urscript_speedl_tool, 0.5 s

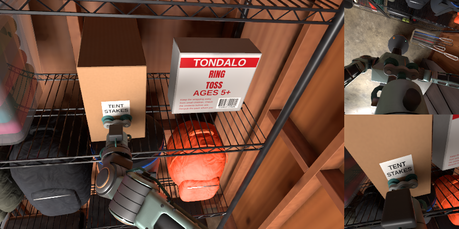R -105 457 463, -15 -4 99, 99 1 15, 0. L -353 309 109, 0 100 0, 99 0 16, 40. Camera 544, 7 68 73, 100 -10 0

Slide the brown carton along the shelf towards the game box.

speedl(in_tool([0.000, 0.008, 0.003, 0.00, 0.00, 0.00]), a=5) # right
rq_move(255) # right
speedl(in_tool([0.000, 0.000, 0.000, 0.00, 0.00, 0.00]), a=5) # left
rq_move(0) # left
